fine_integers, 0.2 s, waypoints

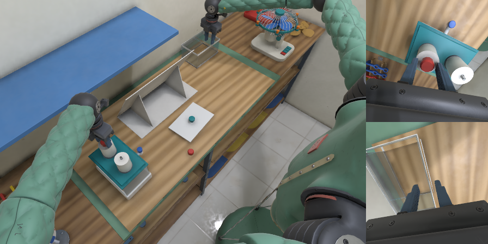R 823 -605 155, 0 0 -100, -99 16 0, 34. L 779 237 243, 0 0 -100, -100 -8 0, 40. Base. Camera 278 432 1021, 33 -46 -82, -82 -57 0
82268,-60482,15533,-20311,23956,3,3429,77853,23723,24344,-23070,21286,-49,3955,0,0,0

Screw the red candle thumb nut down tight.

82281,-60487,15499,-20312,23957,5,3429,77795,23704,24367,-25834,17828,-6,3955,-1,2,-2
